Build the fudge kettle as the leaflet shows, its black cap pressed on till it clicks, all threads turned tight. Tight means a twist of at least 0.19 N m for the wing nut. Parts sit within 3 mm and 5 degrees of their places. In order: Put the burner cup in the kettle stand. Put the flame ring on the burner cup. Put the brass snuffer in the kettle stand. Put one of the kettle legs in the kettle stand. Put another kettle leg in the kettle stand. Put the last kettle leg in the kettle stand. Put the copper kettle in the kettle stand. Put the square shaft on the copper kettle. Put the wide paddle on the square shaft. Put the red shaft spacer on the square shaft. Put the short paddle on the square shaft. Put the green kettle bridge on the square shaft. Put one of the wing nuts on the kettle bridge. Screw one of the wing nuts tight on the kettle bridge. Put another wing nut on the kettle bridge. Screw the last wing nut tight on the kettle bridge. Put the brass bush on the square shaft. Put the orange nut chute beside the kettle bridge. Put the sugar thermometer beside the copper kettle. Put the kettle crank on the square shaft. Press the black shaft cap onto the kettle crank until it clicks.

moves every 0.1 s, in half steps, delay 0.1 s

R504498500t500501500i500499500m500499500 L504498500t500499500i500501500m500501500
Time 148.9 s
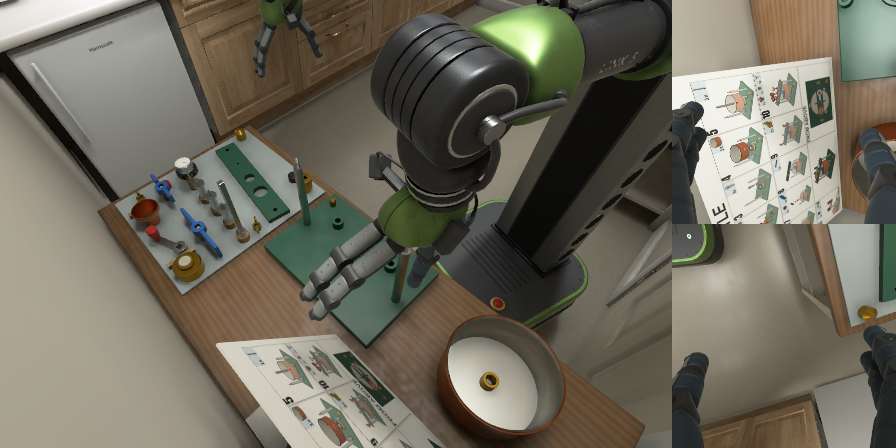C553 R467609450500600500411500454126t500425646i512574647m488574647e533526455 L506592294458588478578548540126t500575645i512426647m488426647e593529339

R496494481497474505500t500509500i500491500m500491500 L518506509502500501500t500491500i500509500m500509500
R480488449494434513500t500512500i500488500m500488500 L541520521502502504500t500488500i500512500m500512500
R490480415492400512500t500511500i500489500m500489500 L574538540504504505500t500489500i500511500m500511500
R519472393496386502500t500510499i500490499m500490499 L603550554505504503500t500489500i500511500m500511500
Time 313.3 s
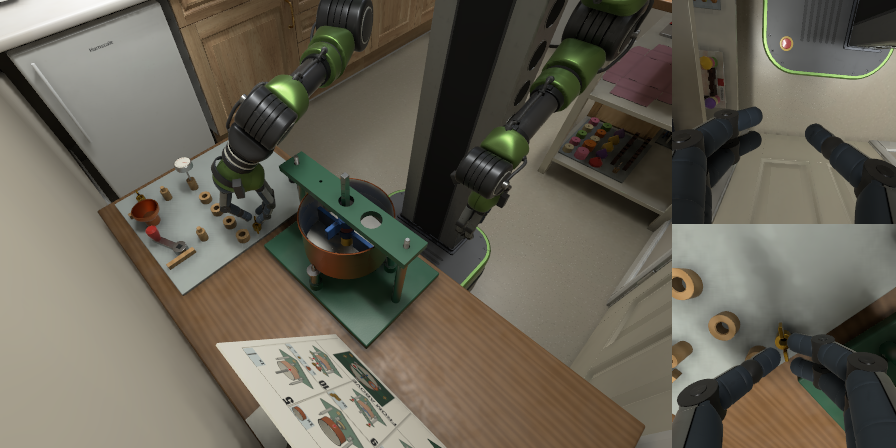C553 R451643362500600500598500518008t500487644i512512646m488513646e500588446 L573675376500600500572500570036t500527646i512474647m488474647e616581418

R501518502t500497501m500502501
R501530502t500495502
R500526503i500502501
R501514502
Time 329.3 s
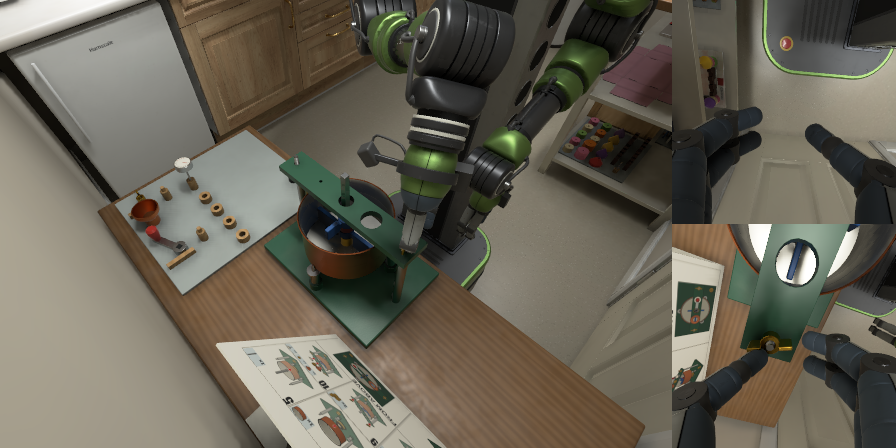C553 R523602321501600500537499593029t500477645i512524647m488523646e516576417 L574675376500600500572500570036t500527646i512474647m488474647e617581418

hold
Rt500491501
R486500502
R493500495
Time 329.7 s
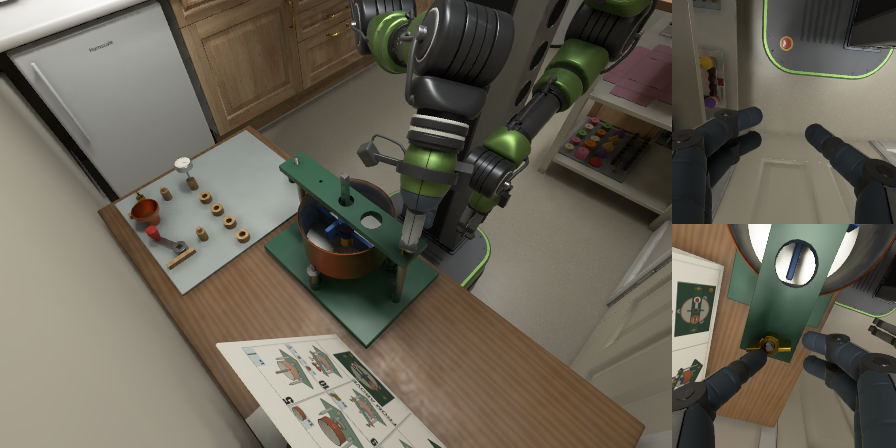C553 R523602321501600500537499593030t500477645i512524647m488523646e516576417 L574675376500600500572500570036t500527646i512474647m488474647e616581418

R499500493
R504500492
R499486496
R492460499t500499501
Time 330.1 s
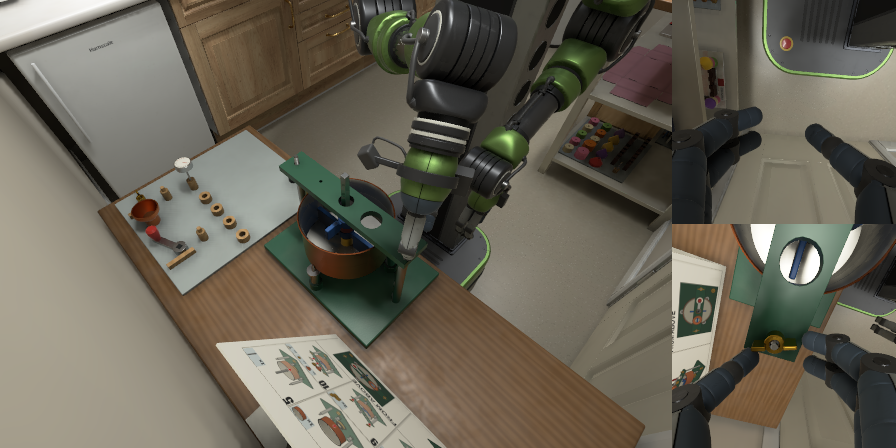C553 R522602319500600500538500593037t500469646i512524647m488523646e517575416 L573675376500600500572500569036t500527646i512474647m488474647e616581418

R463452503500506500500t500504500
R424466507500512500500t500506500
R389488508500518500500t500506499
R369502509500520500500
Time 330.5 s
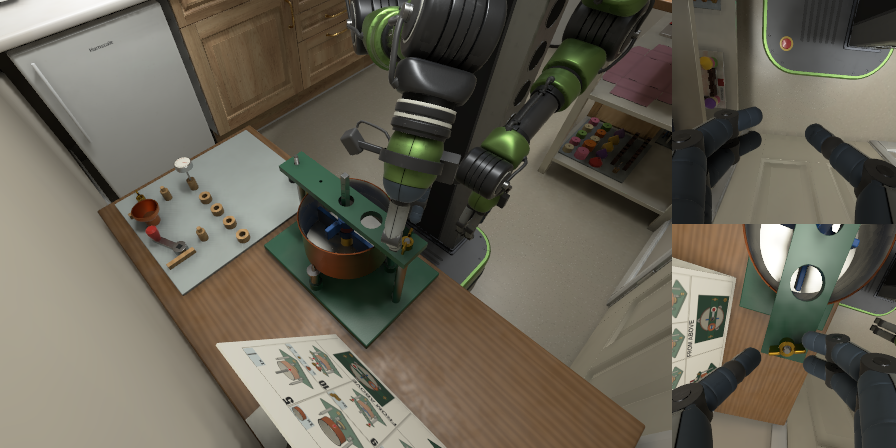C553 R515596319500600500542500591034t500472646i512524647m488523646e515574414 L573675376500600500572500570036t500527646i512474647m488474647e616581418

R364510510500520500500
R366514509500520500500
R368516512500520500500
R370518513498518501500
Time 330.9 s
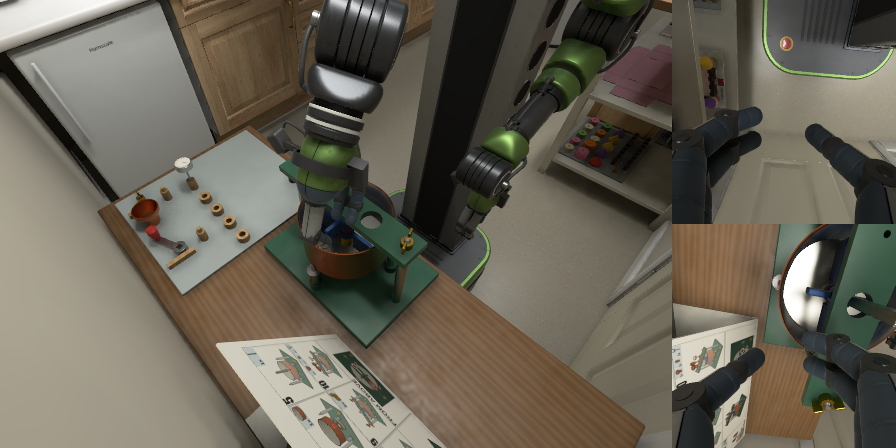C553 R492598320501600501552499585031t500475646i512524647m488523646e507575415 L573675376500600500572500570036t500527646i512474647m488474647e616581418

R370520516500518503500
R371526520500518503500
R372530525500518500500
R374536531500518500500
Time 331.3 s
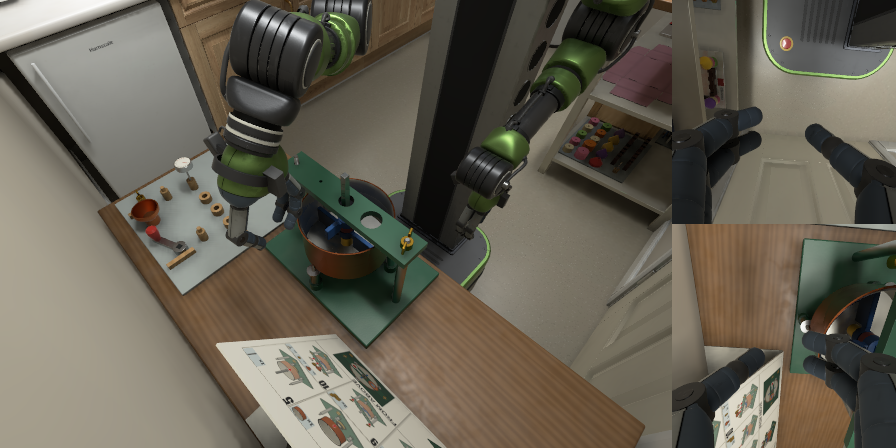C553 R470602323500600501561499579031t500475646i512524647m488523646e499575416 L573675376500600500572500570036t500527646i512474647m488474647e616581418

R378542535500518500500
R383546541498516501500
R388552547498516501500
R392558552500516503500
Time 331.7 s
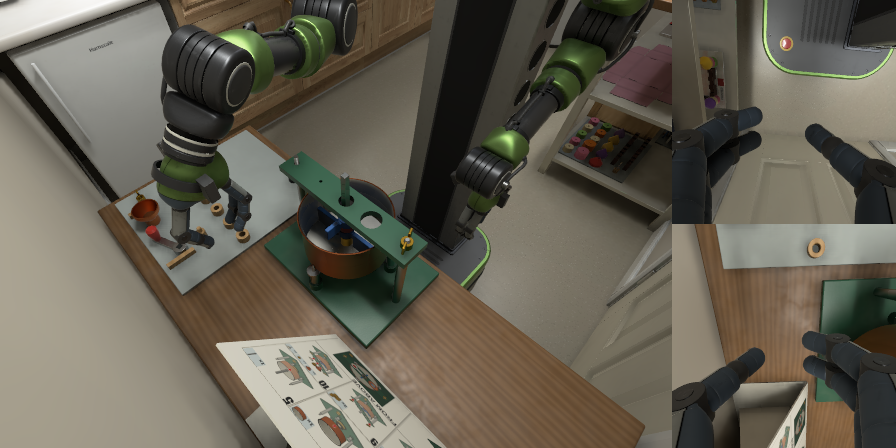C553 R449609329501600500569499572031t500475646i512524647m488523646e491575419 L573675376500600500572500570036t500527646i512474647m488474647e616581418

R396564557500516503500
R401568560498514501500
R404570563498514501500
R407570563498514501500
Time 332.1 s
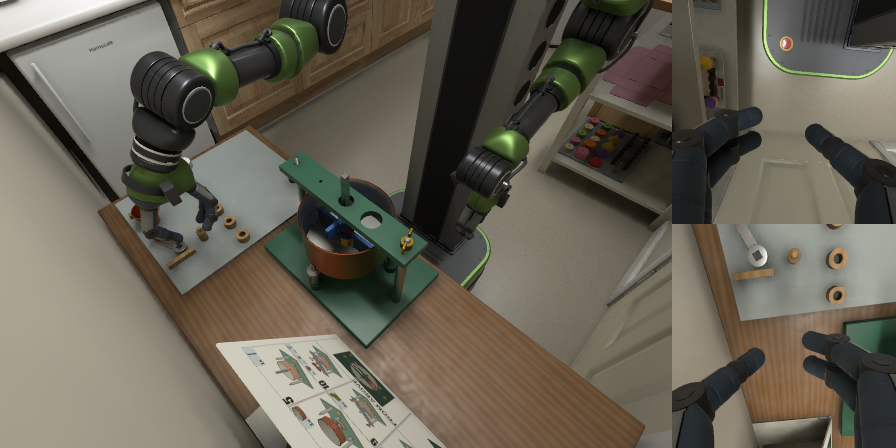C553 R431621338500600500575500566031t500475646i512524647m488523646e486577424 L573675376500600500572500570036t500527646i512474647m488474647e616581418

R413564561500514500500
R425556553500512500500
R444540539
R468522521
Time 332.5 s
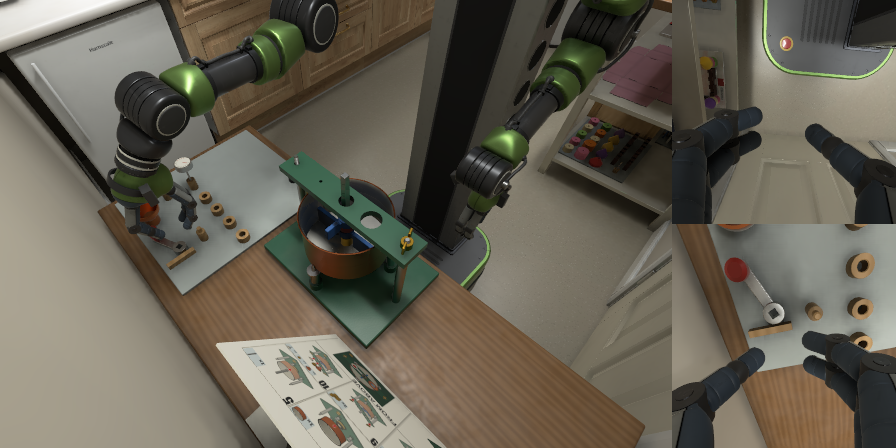C553 R416632348501600500580499560031t500475646i512524647m488523646e481578428 L573675376500600500572500570036t500527646i512474647m488474647e616581418

R489508509500502503500
hold
hold
R501498502500500500500
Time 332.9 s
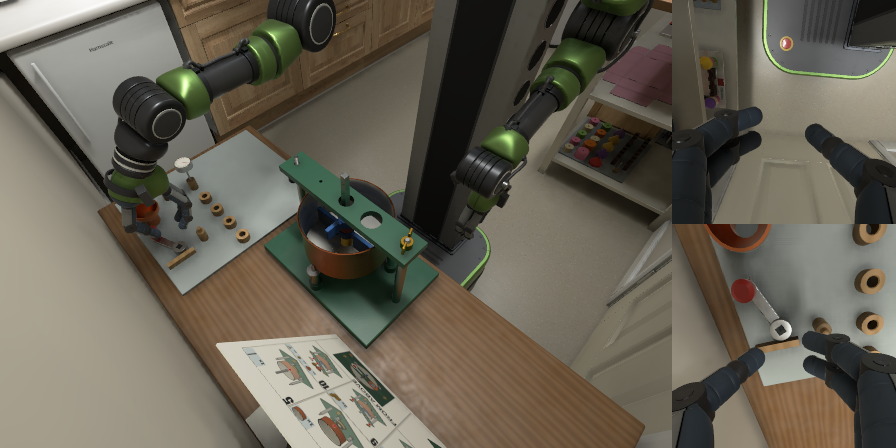C553 R414634350500600500581500559031t500475646i512524647m488523646e480578429 L573675376500600500572500570036t500527646i512474647m488474647e616581418

B500499500
B500492500
B501479499
B501464498
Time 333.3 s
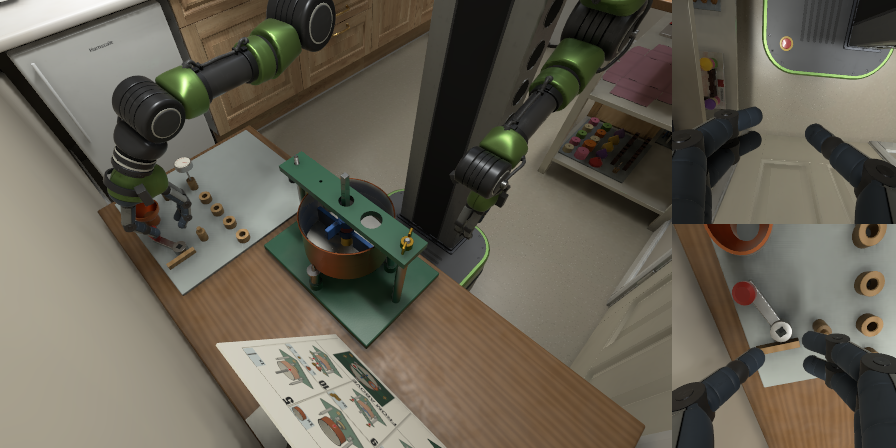C553 R413633350500600500581500559031t500475646i512524647m488523646e479578430 L572675377500600500572500570036t500527646i512474647m488474647e615581419

B501452497
B501444497
B501441496
B501443497
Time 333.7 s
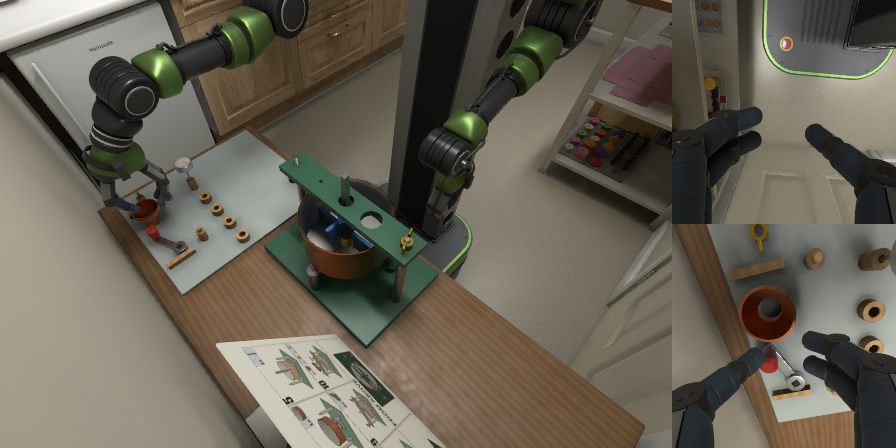C553 R396634367500600500581500558031t500475646i512524647m488523646e465578444 L556675393500600500572500569036t500527646i512474647m488474647e602581431

B501449497
B501458498
B501471498
B501486499
